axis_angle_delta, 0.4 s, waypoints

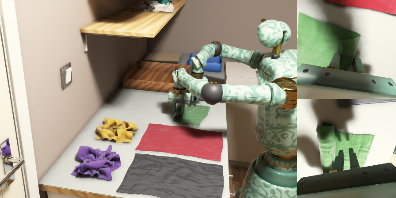R 497 -62 59, 1 0 -100, -97 -24 -1, 16. L 572 72 14, -1 1 -100, 100 -5 -1, 30. Base. Camera 466 1579 740, 16 -91 -39, -98 -19 3

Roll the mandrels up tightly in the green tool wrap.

right position: 4.8 0.6 0.2; rotation: -0.02 -0.01 1.00 11.3; gripper: 1.9
left position: -0.1 0.0 0.0; rotation: -0.93 -0.29 -0.24 0.5; gripper: 2.8
base: 0.0 0.0 0.0
